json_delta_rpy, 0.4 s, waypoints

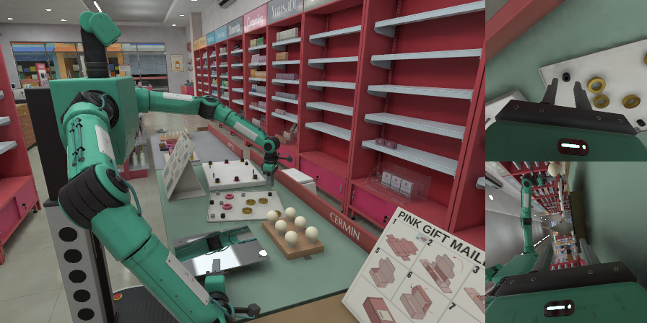R 414 -484 68, 12 99 -10, 2 -10 -99, 55. L 737 126 60, -1 0 -100, -53 -85 0, 33. Base. Camera 370 -1176 618, 16 94 -30, 98 -18 -2

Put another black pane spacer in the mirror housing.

{"right": {"position": {"x": -0.1, "y": 0.0, "z": 0.1}}, "left": {"position": {"x": -0.5, "y": 0.3, "z": -41.9}, "rotation": {"roll": -0.1, "pitch": -0.3, "yaw": 0.0}}, "base": {"forward": 0.0, "left": 0.1, "turn_left": 0.0}}
